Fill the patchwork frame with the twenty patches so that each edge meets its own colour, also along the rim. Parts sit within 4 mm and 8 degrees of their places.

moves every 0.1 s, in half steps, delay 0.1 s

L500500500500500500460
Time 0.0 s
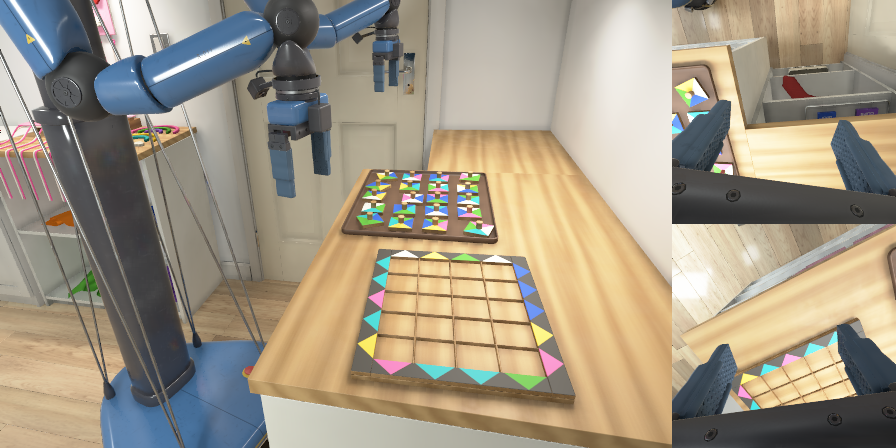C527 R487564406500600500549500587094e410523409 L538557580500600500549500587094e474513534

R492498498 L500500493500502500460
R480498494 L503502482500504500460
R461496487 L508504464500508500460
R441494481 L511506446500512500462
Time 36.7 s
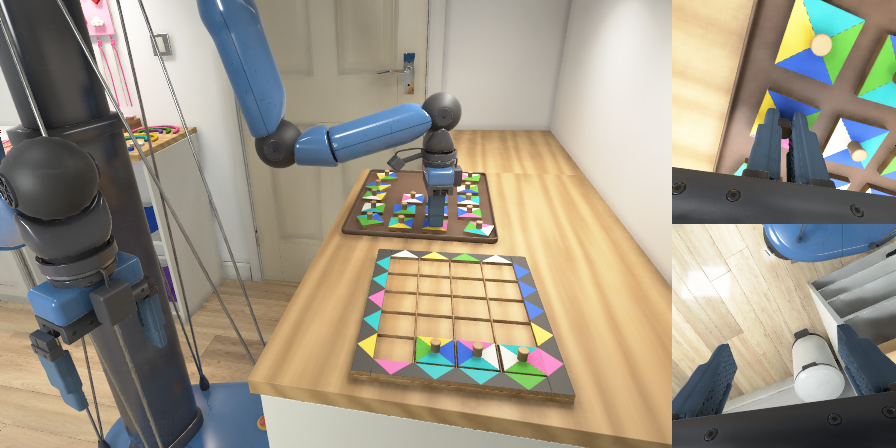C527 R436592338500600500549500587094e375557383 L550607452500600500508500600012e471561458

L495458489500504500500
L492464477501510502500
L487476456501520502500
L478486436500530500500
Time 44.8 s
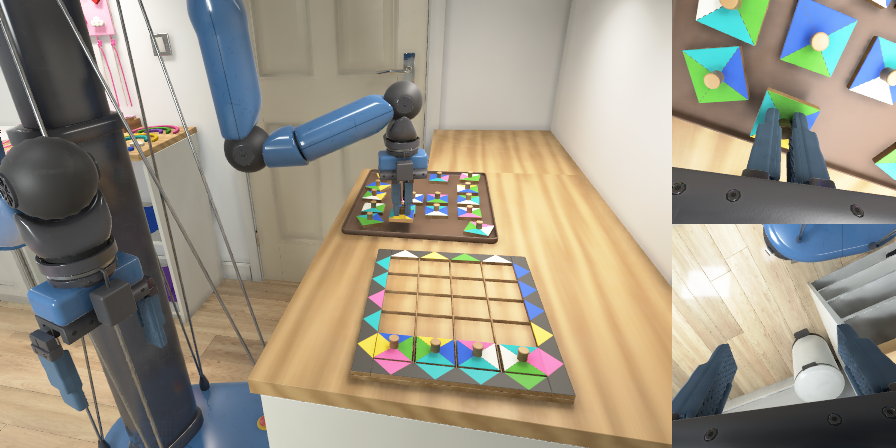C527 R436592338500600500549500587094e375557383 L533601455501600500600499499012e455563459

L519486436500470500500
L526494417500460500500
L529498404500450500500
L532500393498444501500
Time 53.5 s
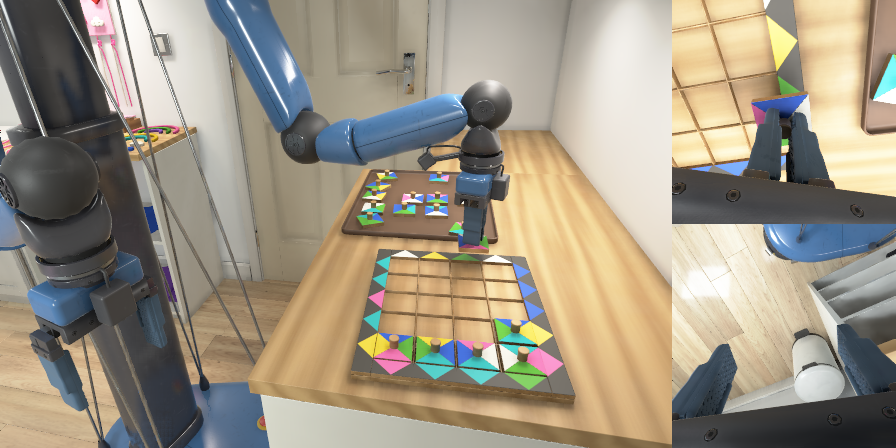C527 R436592338500600500549500587094e375557383 L557597410501600501553499585012e486555443

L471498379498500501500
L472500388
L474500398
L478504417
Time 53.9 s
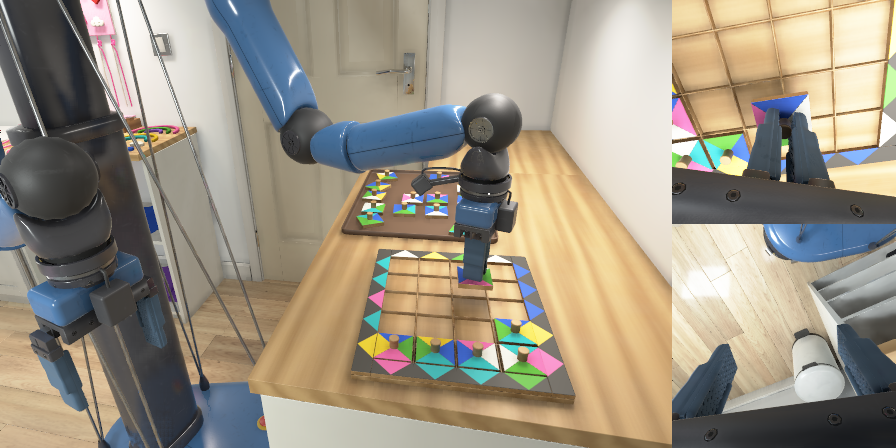C527 R436592338500600500549500587094e375557383 L551597383500600501552499585012e488551431

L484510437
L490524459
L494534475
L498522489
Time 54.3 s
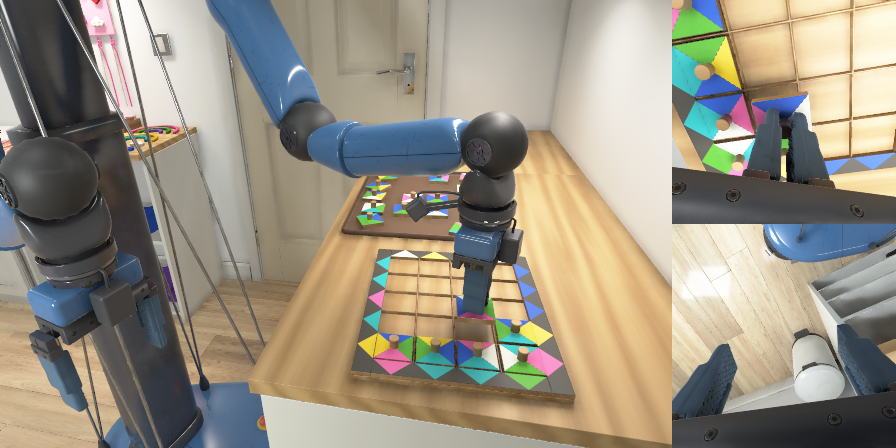C527 R436592338500600500549500587094e375557383 L547600369500600501552499585012e489547423

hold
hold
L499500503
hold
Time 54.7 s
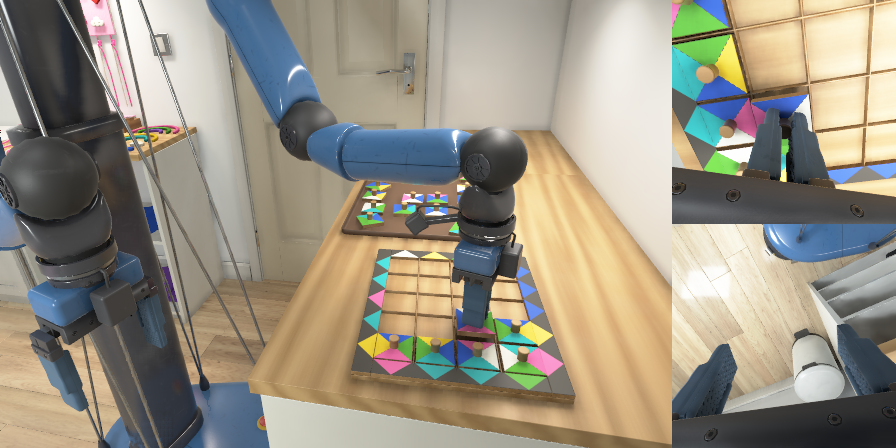C527 R436592338500600500549500587094e375557383 L547603367500600500552500585012e489547423

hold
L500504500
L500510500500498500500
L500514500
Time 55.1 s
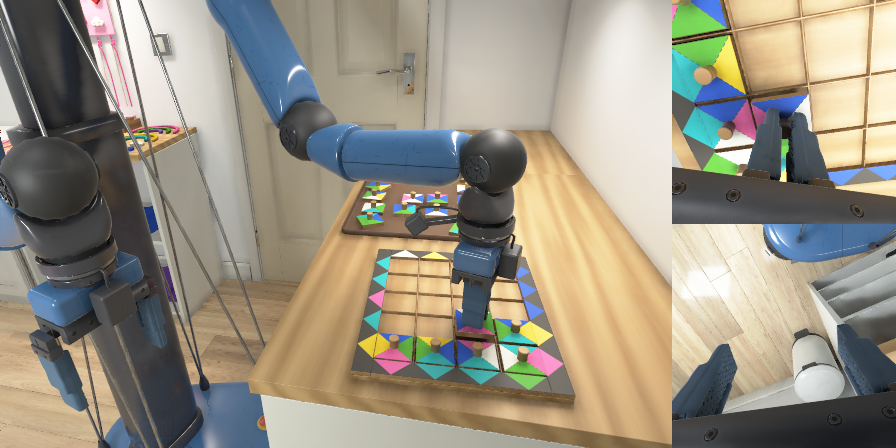C527 R436592338500600500549500587094e375557383 L547604367500600500552500585012e489547423

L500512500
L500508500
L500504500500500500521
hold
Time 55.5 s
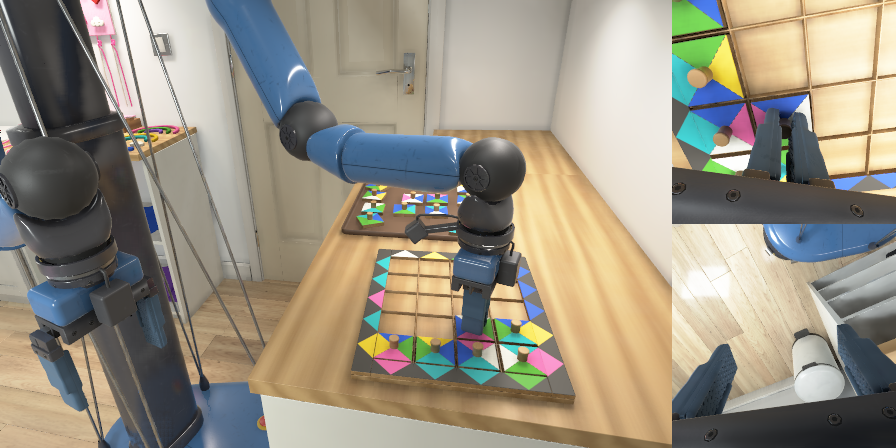C527 R436592338500600500549500587094e375557383 L547606367500600500551500586012e489547423

hold
hold
hold
hold
